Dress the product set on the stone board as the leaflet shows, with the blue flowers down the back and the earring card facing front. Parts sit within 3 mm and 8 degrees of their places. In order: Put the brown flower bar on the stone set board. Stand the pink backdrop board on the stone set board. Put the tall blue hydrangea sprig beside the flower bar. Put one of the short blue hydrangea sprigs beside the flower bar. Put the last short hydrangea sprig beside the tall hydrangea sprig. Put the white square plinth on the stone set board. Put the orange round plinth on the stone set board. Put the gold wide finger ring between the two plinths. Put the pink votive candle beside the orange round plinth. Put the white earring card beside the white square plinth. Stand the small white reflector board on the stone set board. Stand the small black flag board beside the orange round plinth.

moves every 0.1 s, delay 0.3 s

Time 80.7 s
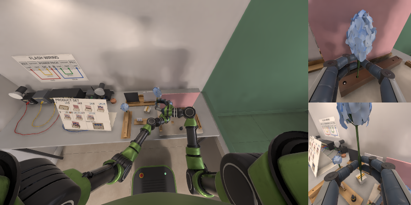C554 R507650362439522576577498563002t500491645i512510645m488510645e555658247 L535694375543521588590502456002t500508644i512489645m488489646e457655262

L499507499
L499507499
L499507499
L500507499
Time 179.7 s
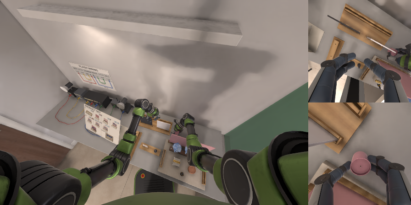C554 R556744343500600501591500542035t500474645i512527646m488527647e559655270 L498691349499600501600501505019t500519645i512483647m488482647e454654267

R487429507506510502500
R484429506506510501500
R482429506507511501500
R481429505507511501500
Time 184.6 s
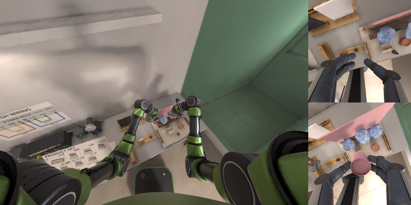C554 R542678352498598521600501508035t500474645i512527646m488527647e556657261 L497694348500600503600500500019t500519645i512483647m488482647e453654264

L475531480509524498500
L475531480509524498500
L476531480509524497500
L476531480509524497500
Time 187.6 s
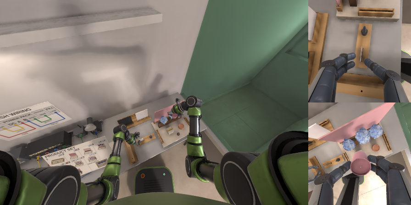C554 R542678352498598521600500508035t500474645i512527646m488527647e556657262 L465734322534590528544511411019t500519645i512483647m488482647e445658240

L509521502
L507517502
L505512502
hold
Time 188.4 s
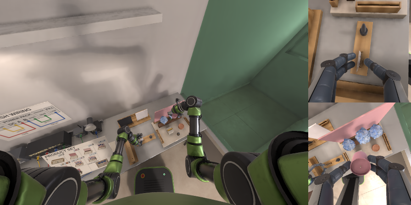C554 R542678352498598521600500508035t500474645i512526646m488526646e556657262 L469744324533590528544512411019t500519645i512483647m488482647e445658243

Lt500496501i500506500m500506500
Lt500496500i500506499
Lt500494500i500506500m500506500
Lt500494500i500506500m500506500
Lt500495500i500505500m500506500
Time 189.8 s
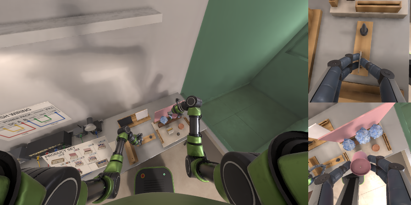C554 R542678352498598521600500508035t500474645i512526646m488526646e556657262 L469744324533590528544512411000t500507644i512494646m488494646e445658243

R529521531493511502500 L516471506
R536532531493512501500 L526466511
R540544524493512501500 L541466517500501499500
R540552515494512500500 L552468521
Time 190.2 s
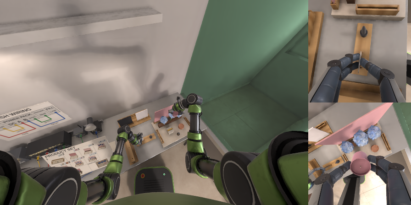C554 R546679358498599517600502502035t500474645i512526646m488526646e558655270 L471739324533590528544512411000t500507644i512494646m488494646e445658242

R538559506494511500500 L562474524499500499500
R534564499495511500500 L567479525
R531567493495510500500 L570484525500499498500
R527569490495510499500 L572487525
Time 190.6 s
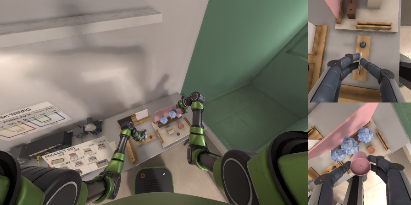C554 R558693366498600509599503489035t500474645i512526646m488526646e561653275 L483730329533590528543512411000t500507644i512494646m488494646e446658246

R522568488495510499500 L573489524
R518566488495510499500 L573490523
R513558489496509500500 L573492522500499499500
R509549491496508500500 L570494520
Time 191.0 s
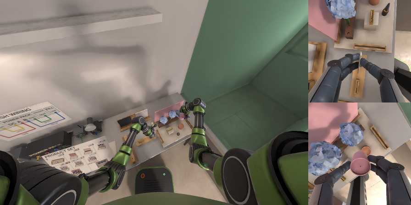C554 R567714364499600503598502478035t500474645i512526646m488526646e563653275 L504725337533590528544511411000t500507644i512494646m488494646e452656258

R505536493 L563497516
R503525495498504500500 L553499512500499499500
R501513497 L539501508500499500500
L526502505
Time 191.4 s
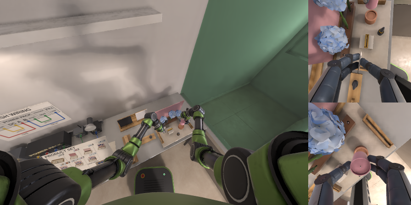C554 R571732361499600498595500469035t500474645i512526646m488526646e565652277 L527723344534590528545511411000t500507644i512494646m488494646e462651270

R499501498 L514501502500499500500
hold
hold
hold
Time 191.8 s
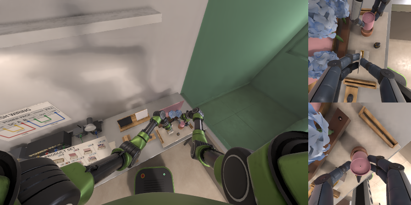C554 R572737360499600497594500466035t500474645i512526646m488526646e565651278 L539723347533590528546511412000t500507644i512494646m488494646e468647276

hold
hold
hold
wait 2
L498499498
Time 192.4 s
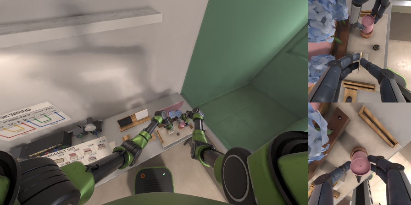C554 R572737360499600497594500466035t500474645i512526646m488526646e565651278 L540723347533590528546511412000t500507644i512494646m488494646e469647277

hold
hold
Li500515493
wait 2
L499500499
L498502499
L498504499501500501500
L497506499
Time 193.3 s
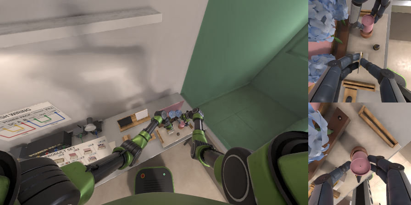C554 R572737360499600497594500466035t500474645i512526646m488526646e565651278 L540723347533590528546511412000t500507644i512495646m488494646e469647276

L498507499
L498507499
L499507499
L499507499
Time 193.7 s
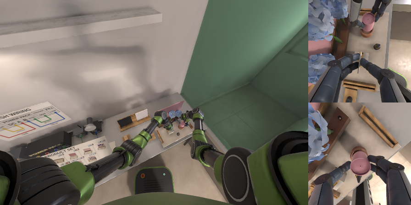C554 R572737360499600497594500466035t500474645i512526646m488526646e565651278 L540725347532590529546511412000t500507644i512495646m488494646e469647277

L499506499
L498507499
L498507499
L498507500
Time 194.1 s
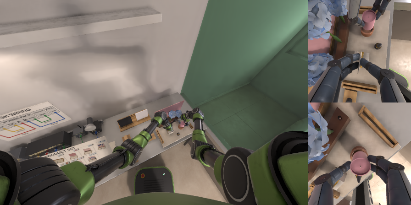C554 R572737360499600497594500466035t500474645i512526646m488526646e565651278 L540728347532590529546512412000t500507644i512495646m488494646e469646278

L499505500
hold
L499502499
hold
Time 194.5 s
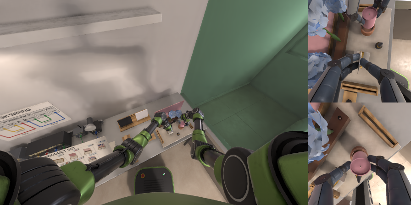C554 R572737360499600497594500466035t500474645i512526646m488526646e565651278 L539730348532590529546512412000t500507644i512494646m488494646e470645279

hold
L499499499
hold
hold
Lt500485493i500516492m500513494
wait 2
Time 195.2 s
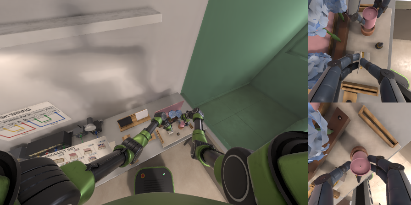C554 R572737360499600497594500466035t500474645i512526646m488526646e565651279 L539730348532590529546512412000t500507644i512494646m488494646e470645279

Lt500489495i500511495m500509496
L500500498t500497499i500503499m500503499
Lt500501500i500499500m500499500
Lt500502500i500498500m500498500
L499500499t500503500i500497500m500497500
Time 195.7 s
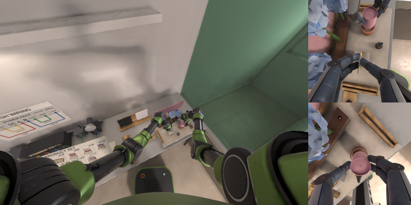C554 R572737360499600497594500466035t500474645i512526646m488526646e565651279 L539730348532590529546512412000t500508644i512494646m488494646e470645279

Lt500504500i500495500m500495500
Lt500506500i500494500m500494500
Lt500504500i500495500
hold
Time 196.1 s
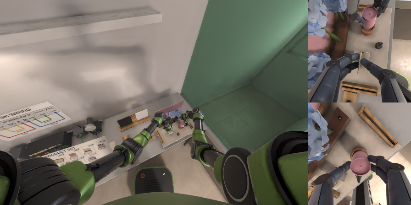C554 R572737360499600497594500466035t500474645i512526646m488526646e565651278 L540730347532590529546512412003t500511645i512491646m488491646e470645279

Lt500501501i500498500
Lm500499500
L498496498
L497493497
L494488496
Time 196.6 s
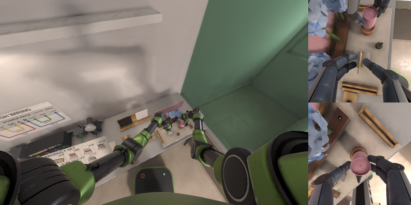C554 R572737360499600497594500466035t500474645i512526646m488526646e565651278 L539730348532590529546512412012t500516645i512486646m488486646e470645279

L492483496
L491480495
L491479495
L492481495
